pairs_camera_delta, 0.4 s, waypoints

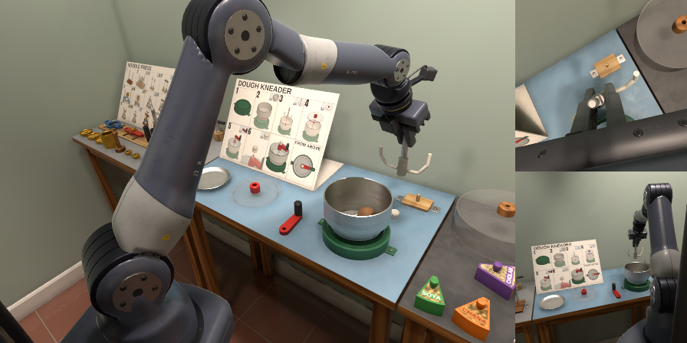R 347 -74 774, 48 55 68, 59 37 -72, 13. Base. Camera 1390, -11 -84 -53

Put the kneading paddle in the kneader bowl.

position x=-82 y=+25 z=-37 rotation rx=+0.1 ry=+0.9 rz=+0.9 grip=-13 | base forward=+0 left=+0 turn_left=+0.0
